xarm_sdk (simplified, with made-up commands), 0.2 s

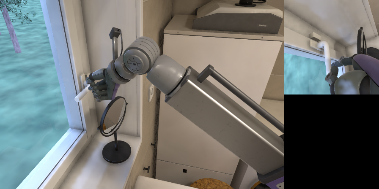R 665 533 1492, 46 84 -29, 50 -52 -69, 0, tips 33 78 94, 29 110 116, 5 29 74, -8 26 68, -19 29 64. Camera 143 638 1763, 74 -44 -51, -51 -86 0
arm.set_servo_cartesian([664.5, 533.2, 1492.4, -112.5, -41.5, -13.6])
arm.set_gripper_position(0)
arm.move_thumb(32.8, 78.0, 94.3)
arm.move_index(29.2, 110.0, 115.6)
arm.move_middle(5.4, 28.9, 73.9)
arm.move_ring(-8.1, 26.4, 68.1)
arm.move_little(-19.2, 28.6, 64.4)

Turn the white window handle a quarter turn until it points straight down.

arm.set_servo_cartesian([682.5, 547.9, 1490.4, -112.6, -41.5, -13.6])
arm.move_thumb(32.7, 78.0, 94.1)
arm.move_index(29.3, 110.0, 115.6)
arm.move_middle(5.4, 29.0, 73.9)
arm.move_ring(-8.2, 26.2, 69.0)
arm.move_little(-18.7, 28.7, 65.2)
